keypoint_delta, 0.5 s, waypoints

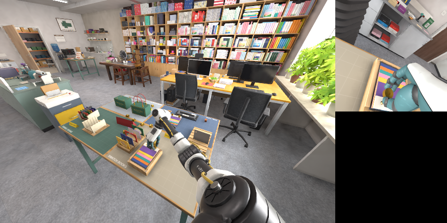R -87 603 506, -1 100 -1, -70 -1 -72, 15, tips 16 29 125, 24 58 126, 6 61 125, -10 43 56, -22 42 51. Base. Head -46 32. Camera 712, 0 54 84, 100 0 0

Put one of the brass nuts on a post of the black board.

R494503515490499493511500514t502515496i498492497m500495498r500499501l500500500 B500500500 E501500
